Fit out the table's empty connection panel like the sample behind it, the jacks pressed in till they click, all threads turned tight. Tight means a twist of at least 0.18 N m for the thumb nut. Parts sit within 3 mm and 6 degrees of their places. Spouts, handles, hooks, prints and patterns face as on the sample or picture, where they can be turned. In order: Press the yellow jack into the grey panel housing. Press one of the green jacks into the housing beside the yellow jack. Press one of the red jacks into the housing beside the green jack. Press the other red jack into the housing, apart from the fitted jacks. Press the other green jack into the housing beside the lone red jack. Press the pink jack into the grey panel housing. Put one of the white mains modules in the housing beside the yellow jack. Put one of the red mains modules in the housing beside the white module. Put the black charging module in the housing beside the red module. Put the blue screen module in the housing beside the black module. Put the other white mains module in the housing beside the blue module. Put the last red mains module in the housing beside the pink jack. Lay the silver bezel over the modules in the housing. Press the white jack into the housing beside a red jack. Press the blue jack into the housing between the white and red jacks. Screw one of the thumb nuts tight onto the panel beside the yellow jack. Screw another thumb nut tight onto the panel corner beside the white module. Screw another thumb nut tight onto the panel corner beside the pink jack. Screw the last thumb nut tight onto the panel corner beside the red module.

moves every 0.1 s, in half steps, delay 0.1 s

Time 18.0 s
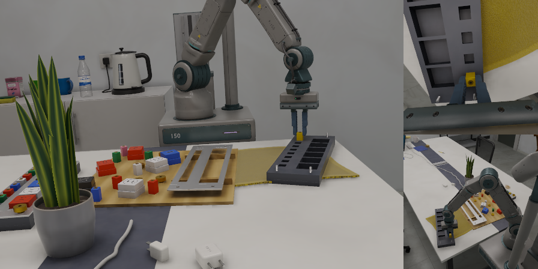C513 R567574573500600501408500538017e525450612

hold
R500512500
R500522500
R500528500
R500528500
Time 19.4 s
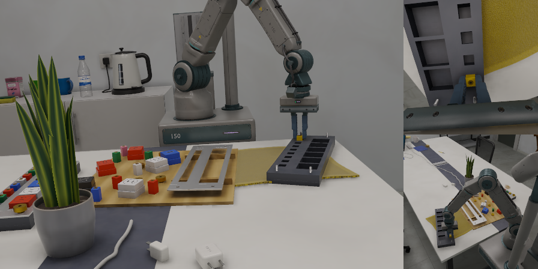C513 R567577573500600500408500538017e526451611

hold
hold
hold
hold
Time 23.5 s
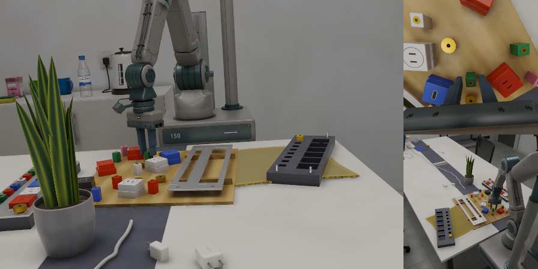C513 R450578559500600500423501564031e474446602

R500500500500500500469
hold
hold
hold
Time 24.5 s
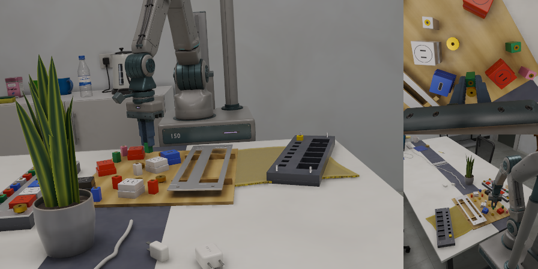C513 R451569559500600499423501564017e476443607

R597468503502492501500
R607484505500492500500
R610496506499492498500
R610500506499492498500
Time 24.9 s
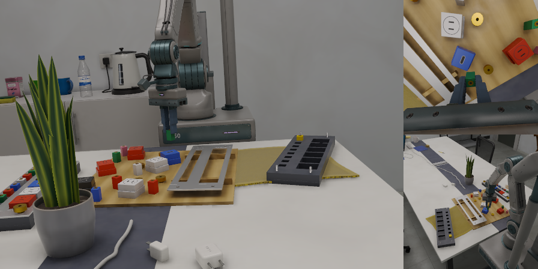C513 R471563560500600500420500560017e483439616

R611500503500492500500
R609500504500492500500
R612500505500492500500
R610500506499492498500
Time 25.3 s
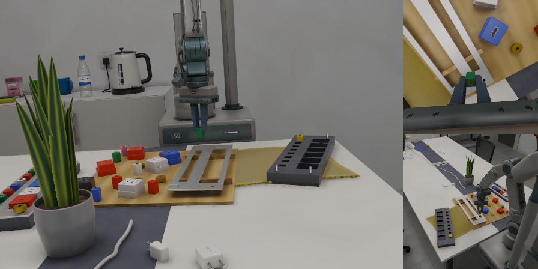C513 R493563561499600500416500555017e490438619

R610500506501492498500
R609500504501492498500
R611500503500492500500
R610500506500492500500
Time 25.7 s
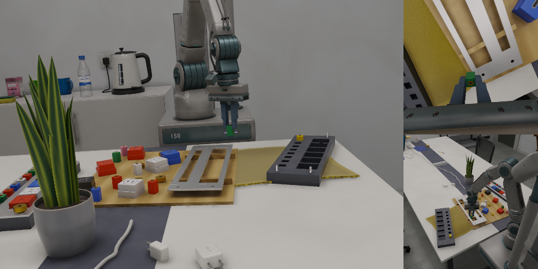C513 R515563562500600500413500550017e497439618

R610502506500492500500
R609502504499492498500
R609504504499492498500
R607506505500492500500
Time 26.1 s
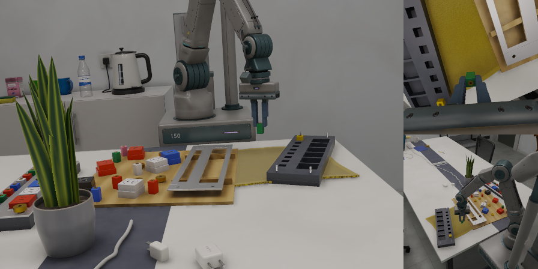C513 R538563563500600500411500545017e505441616

R603510504500492500500
R595512504500492500500
R574512504499494498500
R553510504499496498500
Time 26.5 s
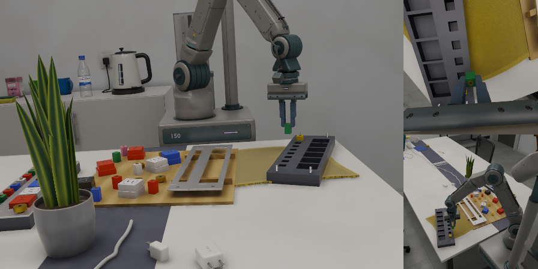C513 R558566564499600500408499540017e516446612

R527504501
hold
hold
R498500501
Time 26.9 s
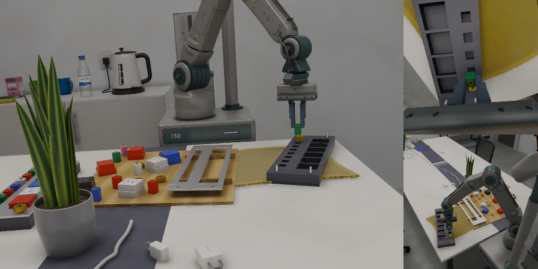C513 R563566564500600500408500539017e519448611

R500502500
R498514501
R498526501
R498530501
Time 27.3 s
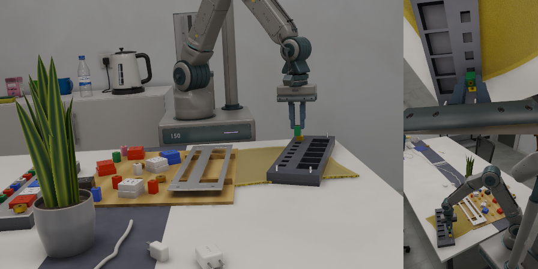C513 R563568564500600500408500539017e520448611

R500526500
R500524500
R500522500
R500514500
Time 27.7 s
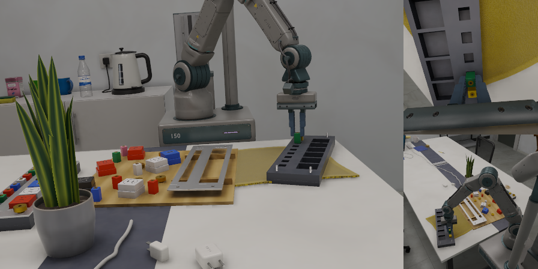C513 R563574564500600500408500539017e522450608

hold
hold
R500512500
R500522500
R498530501
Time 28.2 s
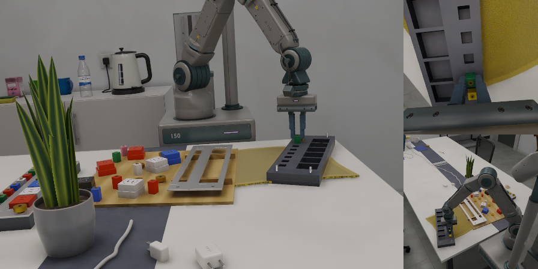C513 R563575564500600500408500539017e523451607

R498528501
R498524501
R498520501
R500512500
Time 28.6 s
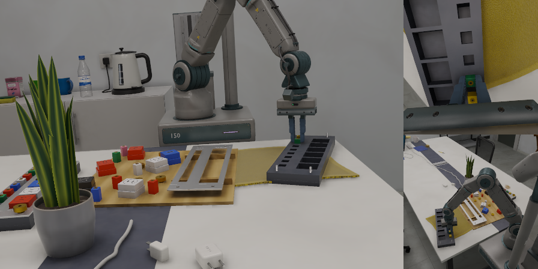C513 R563578564501600499408501539017e524452606

R500504500
R500500500
R498496501
hold
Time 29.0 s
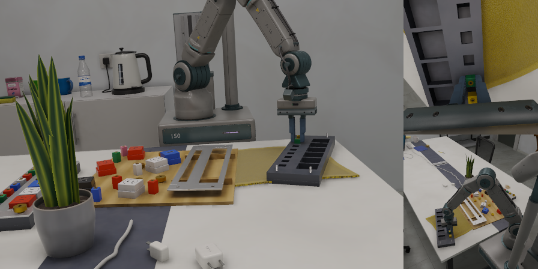C513 R563577564500600500408500539017e524452606

hold
R500494500500500500510
hold
hold
hold
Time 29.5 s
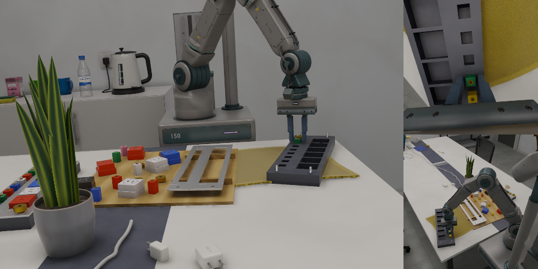C513 R563577564500600499408501539027e523452607

R496478499
R488454495500502500504
R459448481500504500500
R430460466500504500500
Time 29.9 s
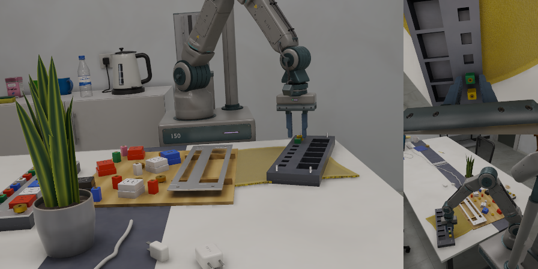C513 R562572564500600500408500539031e521450609

R408478454500504500500
R401490451500506500500
R396498451
R396500451500506500500
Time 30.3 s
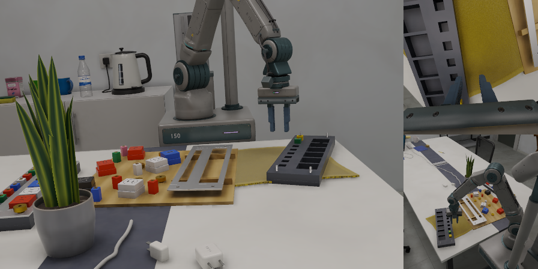C513 R546567556500600499410501543031e512446608

R396500451500506500500
R398500450501506502500
R398500450501504502500
R398500450500504500500
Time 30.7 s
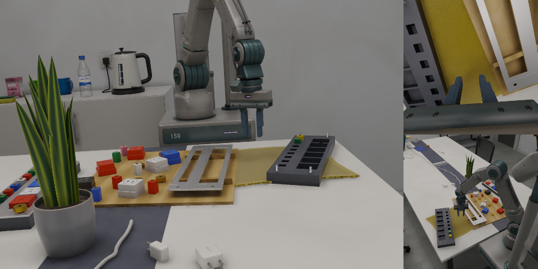C513 R522567544500600500411500546031e501446603

R398500450500506500500
R398500450500506500500
R398500450500506500500
R398500450
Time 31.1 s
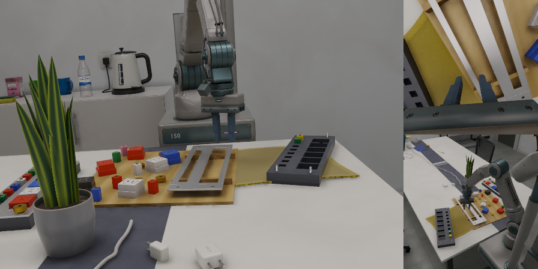C513 R504567535500600500413500549031e495448599

R398500450498504501500
R398500450499506502500
R396500451501506502500
R398500450500506500500
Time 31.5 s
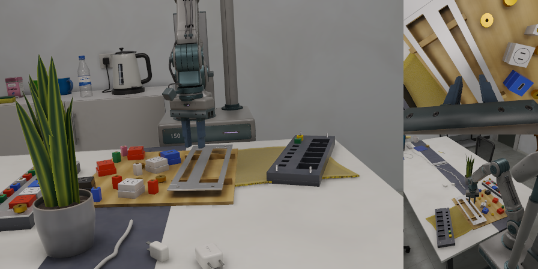C513 R484567525500600500415500552031e487451592

R398502450500506500500
R398502450500506500500
R398508450
R399514452498504501500
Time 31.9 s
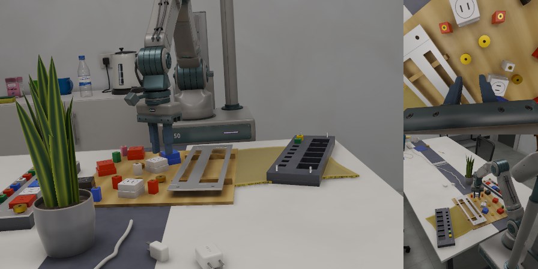C513 R463567515500600500417500556031e478458585

R406520454498506501500
R415522458498506501500
R432520467500504500500
R452514478
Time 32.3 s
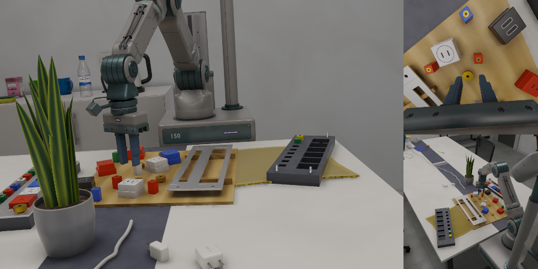C513 R444571505500600500419500558031e468468577

R476508488
hold
hold
hold
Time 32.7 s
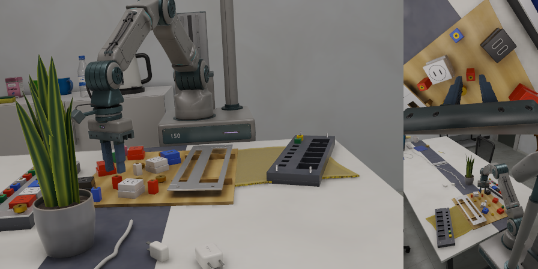C513 R437573502500600500419500559031e465472574

hold
R500514500
R500528500
R500530500
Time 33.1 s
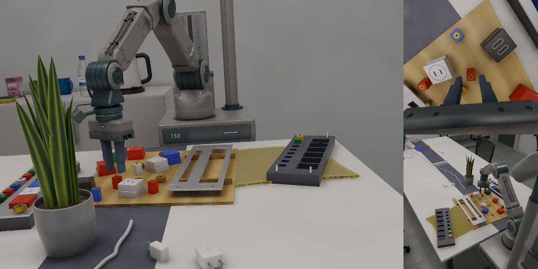C513 R437573502500600500419500559031e465472574

R500520500
R500510500
hold
R500500500
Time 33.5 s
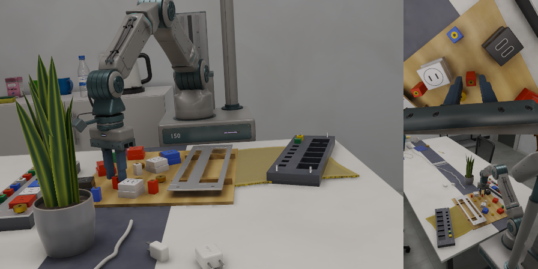C513 R437578502500600500419500559031e464474573

R500500500500500500469
R500500500
hold
hold
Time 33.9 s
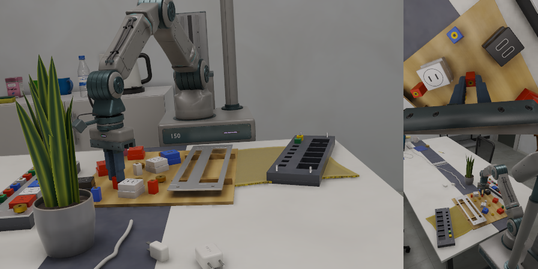C513 R437578502500600500419500559017e464475573

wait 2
R500462500
R505428503
R536418517
R571442532500498500500
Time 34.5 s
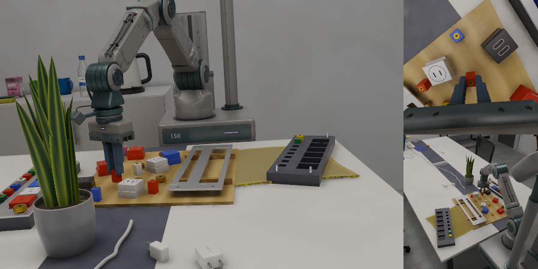C513 R437571502500600500419500559017e465471575

R597468541501496502500
R606486544500494500500
R609498546502494499500
R609500548502494499500
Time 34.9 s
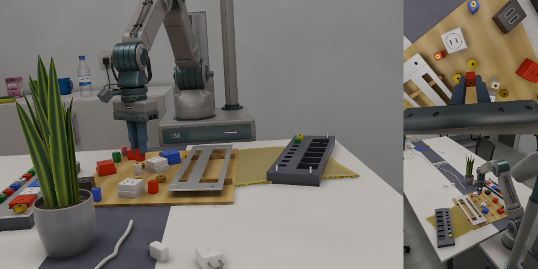C513 R455563510500600499418500557017e475460583

R609500548500494500500
R607500548500494500500
R607500546500494500500
R609500546502494499500
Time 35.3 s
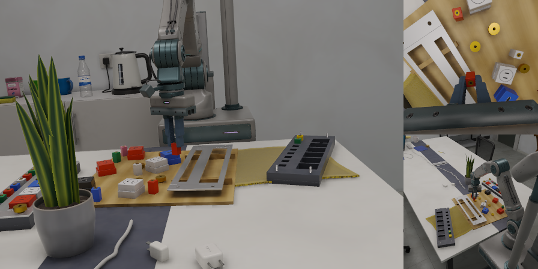C513 R477563520500600500416500554017e485453591

R609500546502492499500
R609500546499492498500
R609500548499494498500
R607498548500494500500
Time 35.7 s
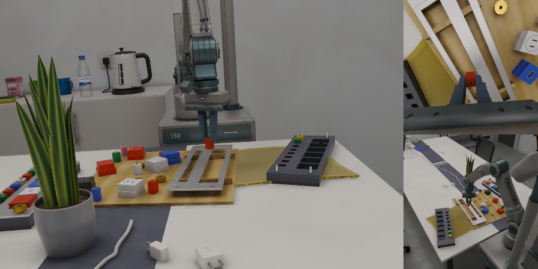C513 R499563529500600500413500549017e493449597

R607500546500494500500
R609500546502494499500
R609500548502494499500
R609500546500494500500
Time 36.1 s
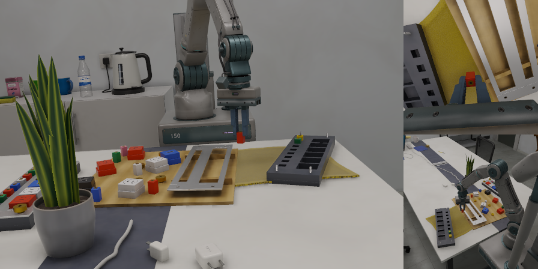C513 R521563539500600500411500546017e502447602

R607504546500494500500
R607506546499494498500
R602510544501494498500
R593512540500494500500
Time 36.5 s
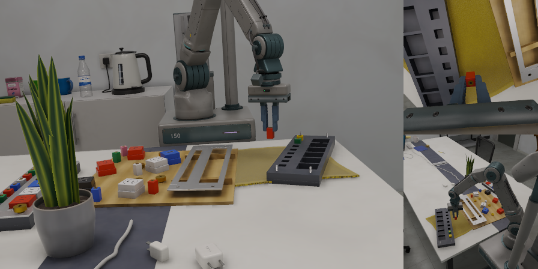C513 R543564548500600500409500542017e510447606

R573512531500496500500
R552508522500496500500
R526504511
hold
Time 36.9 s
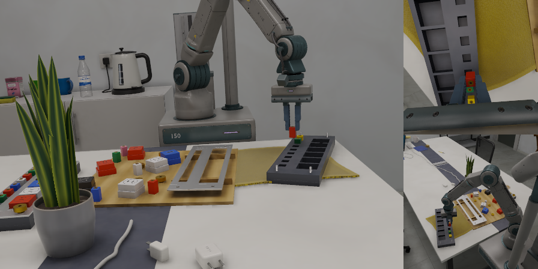C513 R558566555500600500408500539017e518449607

hold
hold
hold
R500514500
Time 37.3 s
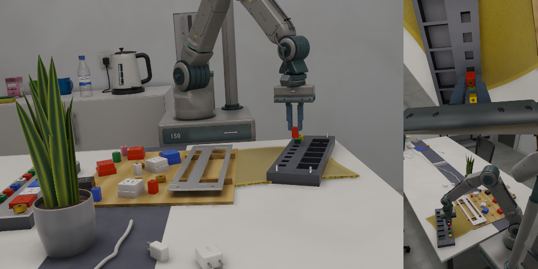C513 R560566555500600500408500538017e518450607

R500528500
R500532500
R498526501
R498522501
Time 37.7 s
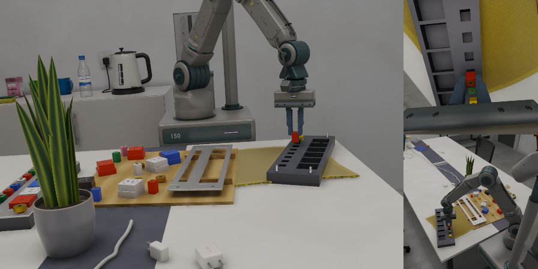C513 R560571555500600500408500538017e520451605

R500522500
R500514500
hold
R500502500
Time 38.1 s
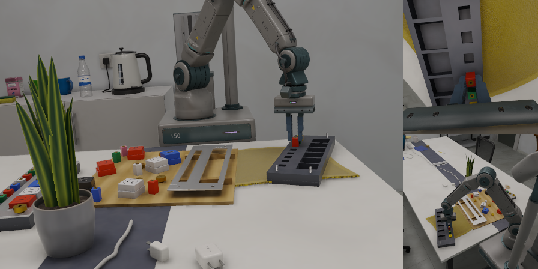C513 R560575555500600500408500538017e521453603

hold
R500504500
R500512500
R500522500
R498528501
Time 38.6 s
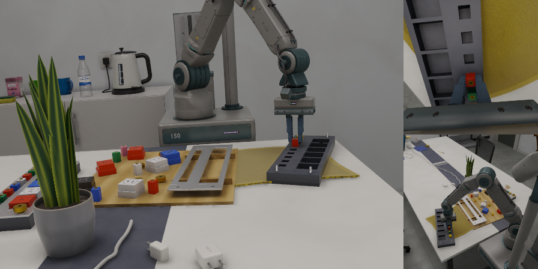C513 R560576555500600500408500538017e522453603

R498528501
R498524501
hold
R500512500
R500504500
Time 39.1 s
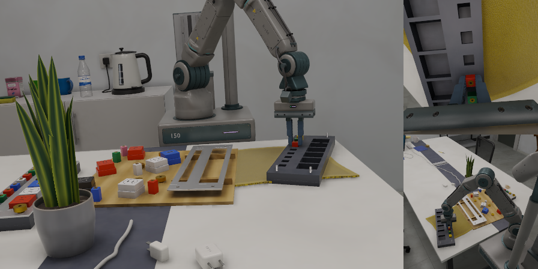C513 R560577555500600500408500538017e522454602

R500498500
R500496500
R500494500
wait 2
R498494501500500500510
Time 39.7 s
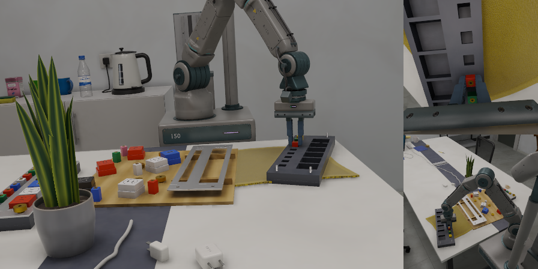C513 R560577555500600500408500538017e522454602

hold
hold
hold
R500502500
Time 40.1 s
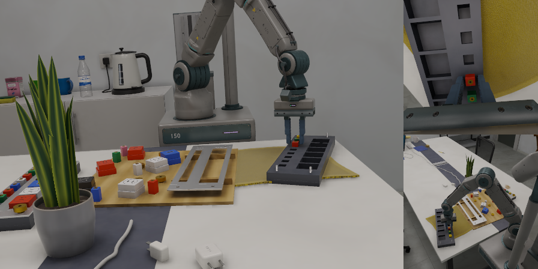C513 R559577555500600500408500538027e522454602

hold
hold
R498476499500492500500
R490452493500482500504
R462446476499472498500
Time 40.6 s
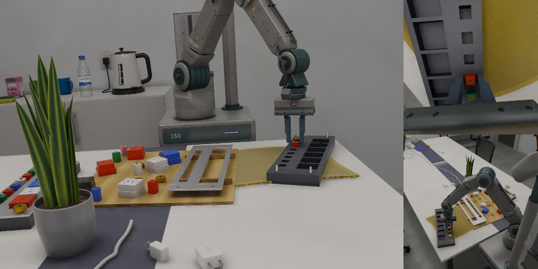C513 R559574555500600500406500535028e521453603

R433460457500466500500
R413478442500462500500
R407492437500462500500
R403498436500462500500
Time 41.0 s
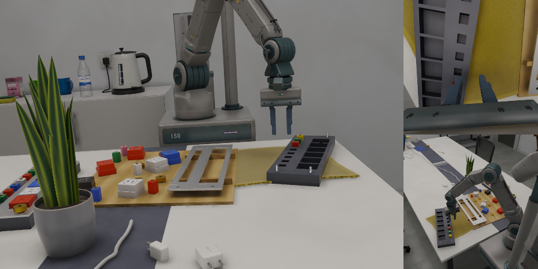C513 R546567546500600500401500511031e512449602

R403500436500462500500
R403500436500462500500
R405502436500462500500
R405500436501460502500
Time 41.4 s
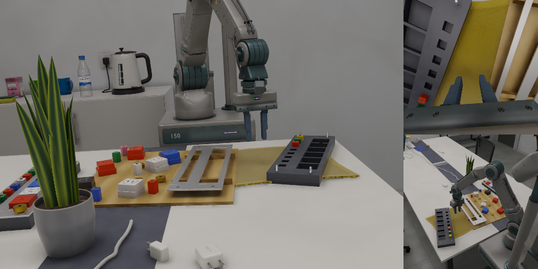C513 R526567533501600500401501485031e501451596

R405500436500460500500
R405500438500462500500
R403500436498462501500
R405500438498462501500
